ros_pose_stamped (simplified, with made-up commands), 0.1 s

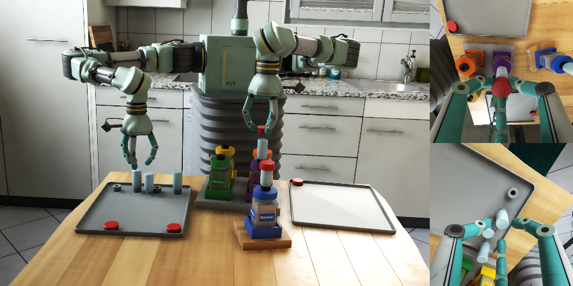R 353 -381 102, 0 0 -100, -96 27 0, 43, tips 0 -30 147, 25 14 146, -26 15 147. L 487 -37 240, 0 0 -100, 97 25 0, 31, tips 0 24 146, 20 -11 146, -20 -11 146. Base. Camera 1587 -380 525, -94 18 -28, 18 98 4
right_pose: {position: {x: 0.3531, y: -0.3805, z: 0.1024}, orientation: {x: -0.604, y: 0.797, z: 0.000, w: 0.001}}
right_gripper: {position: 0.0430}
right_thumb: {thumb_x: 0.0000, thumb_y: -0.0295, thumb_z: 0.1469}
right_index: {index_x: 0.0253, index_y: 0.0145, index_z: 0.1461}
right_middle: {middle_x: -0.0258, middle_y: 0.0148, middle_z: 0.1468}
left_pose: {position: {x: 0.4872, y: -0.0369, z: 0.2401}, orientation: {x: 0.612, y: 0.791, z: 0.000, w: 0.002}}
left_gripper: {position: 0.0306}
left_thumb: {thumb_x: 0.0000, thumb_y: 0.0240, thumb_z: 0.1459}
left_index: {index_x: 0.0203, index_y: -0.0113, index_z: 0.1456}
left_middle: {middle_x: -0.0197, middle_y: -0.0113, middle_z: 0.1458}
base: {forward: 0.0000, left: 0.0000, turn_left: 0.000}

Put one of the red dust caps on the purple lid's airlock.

right_pose: {position: {x: 0.3522, y: -0.3828, z: 0.1013}, orientation: {x: -0.606, y: 0.795, z: -0.001, w: 0.000}}
right_gripper: {position: 0.0428}
right_index: {index_x: 0.0247, index_y: 0.0139, index_z: 0.1458}
right_middle: {middle_x: -0.0255, middle_y: 0.0151, middle_z: 0.1460}
left_pose: {position: {x: 0.4873, y: -0.0364, z: 0.2399}, orientation: {x: 0.612, y: 0.791, z: 0.000, w: 0.002}}
left_gripper: {position: 0.0160}
left_thumb: {thumb_x: 0.0000, thumb_y: 0.0184, thumb_z: 0.1441}
left_index: {index_x: 0.0137, index_y: -0.0076, index_z: 0.1428}
left_middle: {middle_x: -0.0139, middle_y: -0.0075, middle_z: 0.1438}
base: {forward: 0.0001, left: 0.0000, turn_left: 0.000}
